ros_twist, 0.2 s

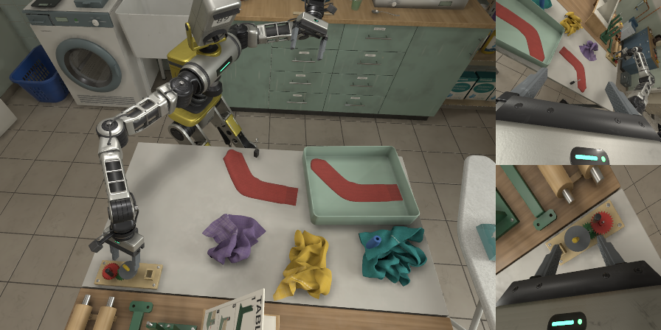R 220 -789 902, 2 -38 -93, -100 -7 1, 68. L 420 87 1202, 21 -79 -57, -74 -52 43, 110. Base. Camera 720 -891 1835, -30 53 -80, 87 48 -1

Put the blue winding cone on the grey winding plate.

right_twist: {linear: {x: -0.028, y: 0.079, z: 0.142}, angular: {x: 0.00, y: 0.00, z: 0.00}}
right_gripper: {position: 0.068}
left_twist: {linear: {x: 0.000, y: 0.000, z: 0.000}, angular: {x: 0.00, y: 0.00, z: 0.00}}
left_gripper: {position: 0.110}
cmd_vel: {linear: {x: 0.000, y: 0.000}, angular: {z: 0.00}}
